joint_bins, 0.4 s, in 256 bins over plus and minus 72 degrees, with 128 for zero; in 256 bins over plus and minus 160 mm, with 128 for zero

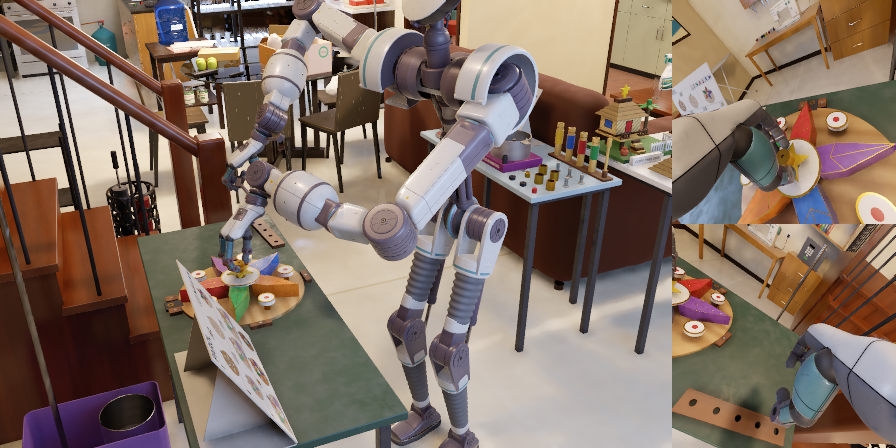R joints 46 110 -75 133 24 -36 88, 380 -541 965, 0 1 -100, 95 -32 0, 23, tips 24 28 133, 25 89 135, 8 55 93. L joints 66 2 -80 92 16 -102 93, 606 -229 903, 0 0 -100, -96 -27 0, 33, tips 22 -32 153, 30 -85 155, 5 -85 154. Torso joints 548. Camera 1435 1262 1819, -56 -70 -43, -77 64 -3

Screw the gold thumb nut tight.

128 128 128 128 128 128 128 49 128 128 128 128 128 128 128 128 128 128 128 128 128 128 129 128 50 128 125 128 128 132 128 128 133 129 128
